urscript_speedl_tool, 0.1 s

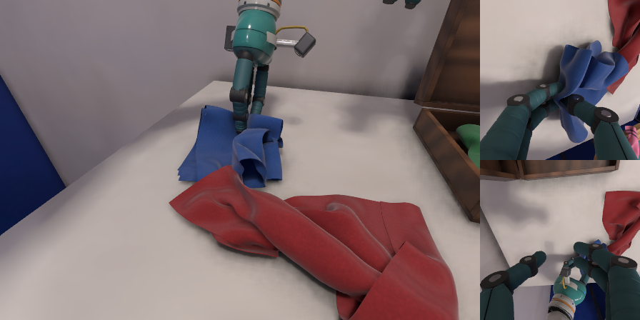R 181 -8 323, -16 98 7, -34 1 -94, 37, tips 0 -28 145, 12 26 146, -12 27 146. L 5 158 320, -14 91 -38, -28 -40 -87, 0, tips 0 7 146, 12 -4 147, -12 -4 147. Base. Head 17 35. Camera 193, 0 58 81, 100 0 0

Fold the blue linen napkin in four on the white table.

speedl(in_tool([0.000, 0.000, 0.000, 0.00, 0.00, 0.00]), a=5) # right
rq_move(180) # right
set_thumb([0.000, 0.000, 0.000]) # right
set_index([0.000, 0.000, 0.000]) # right
set_middle([0.000, 0.000, 0.000]) # right
speedl(in_tool([0.008, -0.007, 0.007, 0.00, 0.00, 0.00]), a=5) # left
rq_move(255) # left
set_thumb([0.000, 0.000, 0.000]) # left
set_index([0.000, 0.000, 0.000]) # left
set_middle([0.000, 0.000, 0.000]) # left
set_base([0.000, 0.000, 0.00])
set_head([0.00, 0.00])
